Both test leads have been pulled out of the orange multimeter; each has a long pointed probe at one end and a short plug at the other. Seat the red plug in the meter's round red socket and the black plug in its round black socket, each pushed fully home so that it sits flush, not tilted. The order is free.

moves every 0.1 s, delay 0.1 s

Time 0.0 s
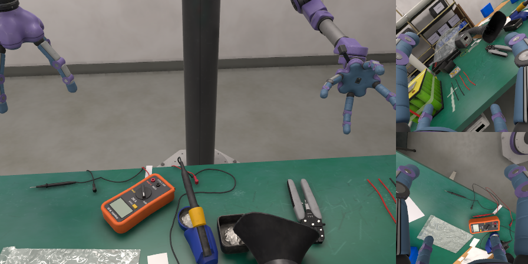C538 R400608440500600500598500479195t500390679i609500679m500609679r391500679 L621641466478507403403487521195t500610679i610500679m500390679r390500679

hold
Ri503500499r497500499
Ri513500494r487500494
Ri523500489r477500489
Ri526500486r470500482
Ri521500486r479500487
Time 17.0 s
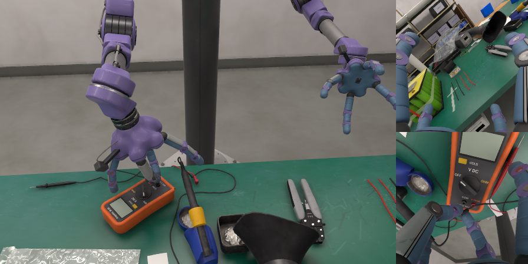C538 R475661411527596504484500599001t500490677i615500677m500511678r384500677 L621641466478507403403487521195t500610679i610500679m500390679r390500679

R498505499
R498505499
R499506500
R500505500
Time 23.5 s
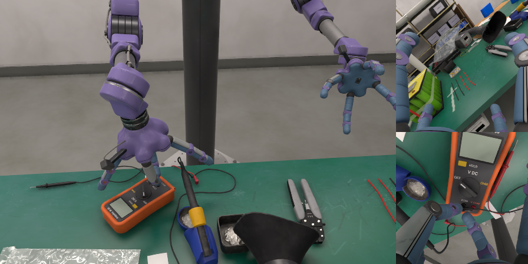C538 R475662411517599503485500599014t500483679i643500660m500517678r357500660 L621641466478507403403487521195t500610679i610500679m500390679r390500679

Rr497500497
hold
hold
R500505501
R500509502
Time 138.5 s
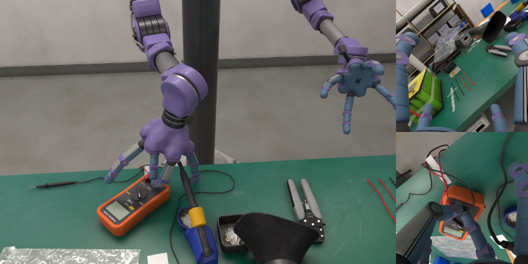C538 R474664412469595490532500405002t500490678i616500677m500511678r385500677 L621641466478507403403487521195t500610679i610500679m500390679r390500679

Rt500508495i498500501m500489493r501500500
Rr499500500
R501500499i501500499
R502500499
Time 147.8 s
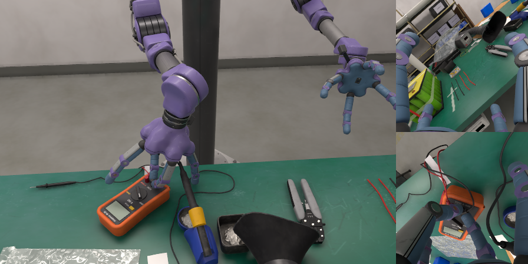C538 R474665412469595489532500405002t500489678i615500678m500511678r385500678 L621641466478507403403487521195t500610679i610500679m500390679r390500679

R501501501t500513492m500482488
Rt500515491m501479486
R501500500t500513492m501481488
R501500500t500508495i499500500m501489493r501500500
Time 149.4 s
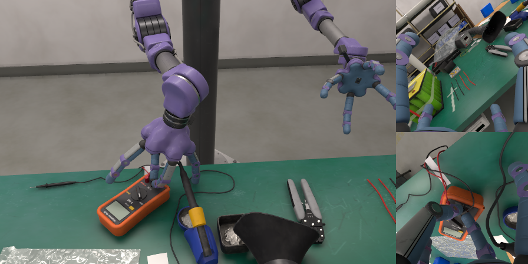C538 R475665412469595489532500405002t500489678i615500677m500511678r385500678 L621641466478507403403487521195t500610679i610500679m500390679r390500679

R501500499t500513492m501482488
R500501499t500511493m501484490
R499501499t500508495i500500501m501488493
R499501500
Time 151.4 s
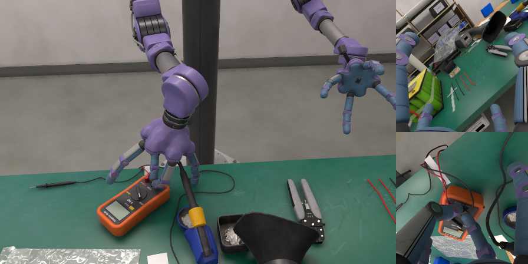C538 R474665411469595490532500405002t500489678i614500678m500511678r386500677 L621641466478507403403487521195t500610679i610500679m500390679r390500679

Rt500509494m500487492r499500500
Rt500512493m500484490
Rt500514492i501500500m500481488
Rt500515490m500478485
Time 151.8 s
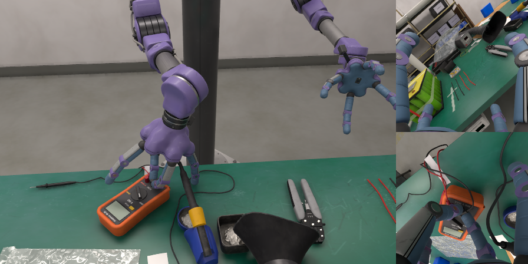C538 R474665411469595490532500405002t500490677i615500677m500511677r385500677 L621641466478507403403487521195t500610679i610500679m500390679r390500679

Rt500517489m500475483
Rt500519487m500472480
hold
hold
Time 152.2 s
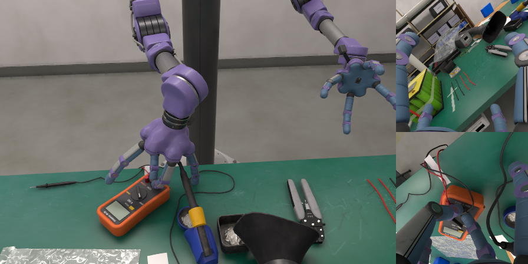C538 R474665411469595490532500405001t500490677i616500677m500511677r385500677 L621641466478507403403487521195t500610679i610500679m500390679r390500679

Rt500517489m500475483
R499500499t500515490m500477485
Rt500510494i499500500m500485491r502500501
Rt500507496m500489494
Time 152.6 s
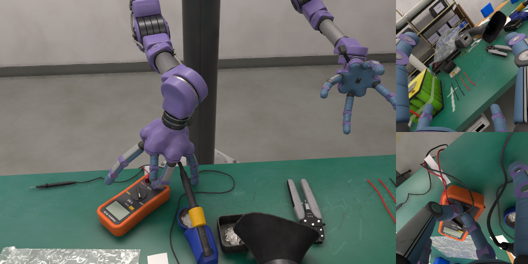C538 R474665411469595490532500405001t500490677i616500677m500511677r385500677 L621641466478507403403487521195t500610679i610500679m500390679r390500679

Rt500509495m499487492r501500500
Rt500508495m499488493
R499500499t500509494m499487492r499500499
Rt500512493m499484490r498500499
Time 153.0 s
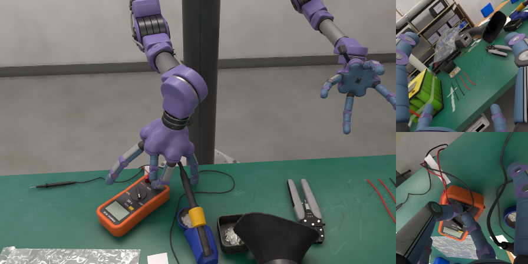C538 R474665411469595490532500405002t500489678i615500677m500511678r386500678 L621641466478507403403487521195t500610679i610500679m500390679r390500679

Rt500514492m499481488
Rt500508495m499488493r500500501
Rt500510494m499485491r500500501
Rt500508495i499500500m500488493
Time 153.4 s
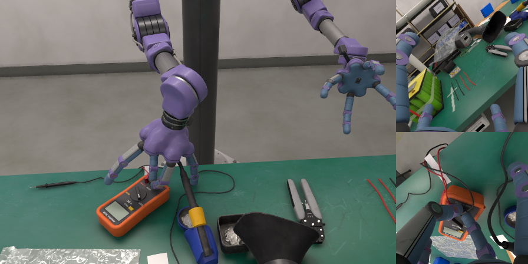C538 R474665411469595490532500405002t500489678i615500677m500511678r385500678 L621641466478507403403487521195t500610679i610500679m500390679r390500679

Rr501500500
R500501501i501500500r499500499
R501501501r499500499
R500501500t500509494m499487492
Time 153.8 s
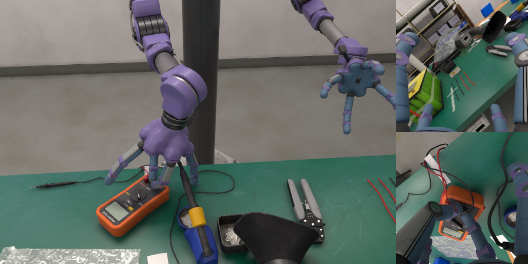C538 R474665411469595490532500405002t500489678i616500677m500511678r385500677 L621641466478507403403487521195t500610679i610500679m500390679r390500679

R500502500t500508495m499488493
R500502500
R500502500
hold
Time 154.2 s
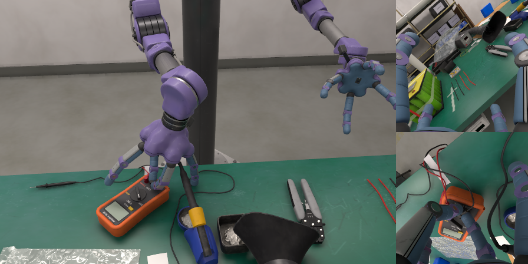C538 R474666411469595489532500405002t500489677i616500677m500511678r384500677 L621641466478507403403487521195t500610679i610500679m500390679r390500679

Rt500509495m500487492
Rt500512493m500484490
Rt500514492m500481488
Rt500515491m500479486
Rt500514491m500480487
R500500500t500510494m500485491
Rt500503498m500495497
Rt500499500m500501500
Rt500497500m500503500
hold
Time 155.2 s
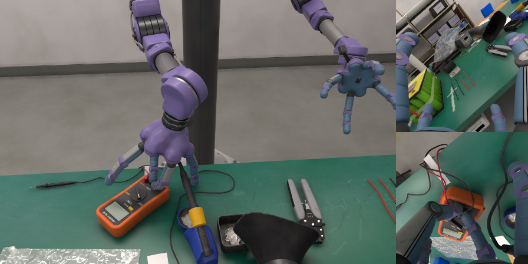C538 R474666411469595490532500405004t500489678i616500677m500512678r384500677 L621641466478507403403487521195t500610679i610500679m500390679r390500679

hold
R500499500
R500496500
R501492500
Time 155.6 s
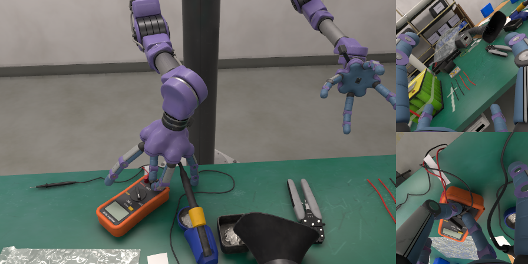C538 R474666411469595490532500405008t500487677i616500677m500514678r384500677 L621641466478507403403487521195t500610679i610500679m500390679r390500679

R501490500
R500490500t500503501i530500480m500497501r470500480
R498494499501500497500
R497497499502500494500t500503501m500496501
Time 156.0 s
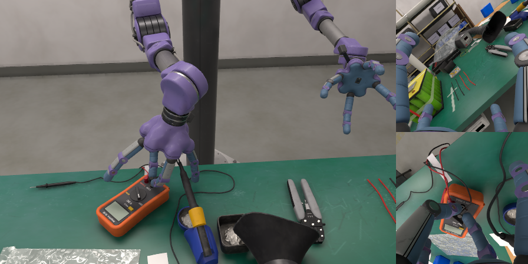C538 R474662411470595490532500405007t500487679i631500669m500514679r369500668 L621641466478507403403487521195t500610679i610500679m500390679r390500679

R496498499503500493500t500501499m500497498r492500494
R496498499503500492500t500504497i498500502m500493495r501500501
R496499499503500492500i493500506r506500505
R495499499502500493500t500506497i492500506m501493496r508500506
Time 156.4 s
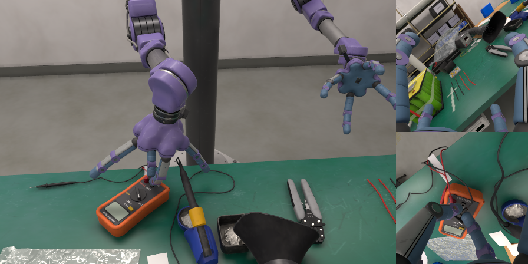C538 R473661411479597493532500405004t500488679i644500659m500512678r355500658 L621641466478507403403487521195t500610679i610500679m500390679r390500679

Ri492500506r508500506
R499500500501500498500i492500506r508500506
Ri492500505r508500505
Ri492500505m500492496r508500505
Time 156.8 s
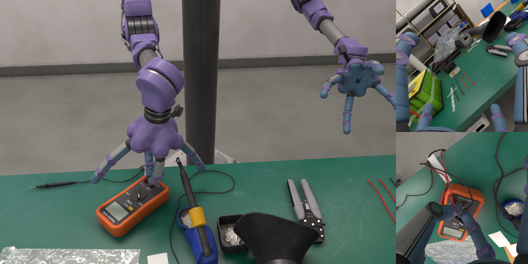C538 R472661411485599495532500405003t500489678i633500668m500512678r366500666 L621641466478507403403487521195t500610679i610500679m500390679r390500679

R501500500t500507496i492500505m500490495r508500505
R502501501501501498500t500512493i492500504m500483490
R503503501502501495500t500515490i492500504m501479486r506500504
R503504501502502493500t500516490i493500503m501479486r507500504
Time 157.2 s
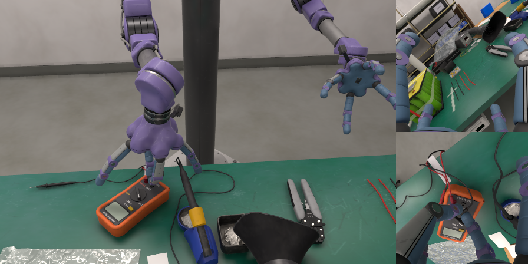C538 R473661411487599496531500405002t500489678i623500673m499511678r375500672 L621641466478507403403487521195t500610679i610500679m500390679r390500679

R502505501502502493500i495500503m501478486r507500504
R501505501501501495500r506500503
R501505500501501497500i498500501r504500502
hold
